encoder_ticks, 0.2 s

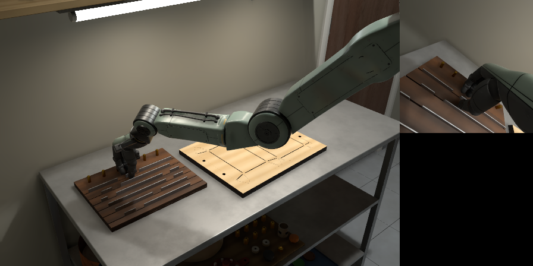R joints -33 36 50 -21 -55 36, 711 356 36, 0 0 -100, 100 6 0, 17, tips 19 38 149, 30 74 150, 8 74 150, -13 48 80. Torso joints 738. Camera -299 771 798, 71 -49 -50, -57 -82 -1
1674,2456,2621,1808,1425,2463,17,19,38,149,30,74,150,8,74,150,-13,48,80,738

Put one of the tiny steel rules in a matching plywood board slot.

1674,2456,2616,1806,1429,2466,15,20,41,148,30,72,150,8,72,150,-13,48,80,737
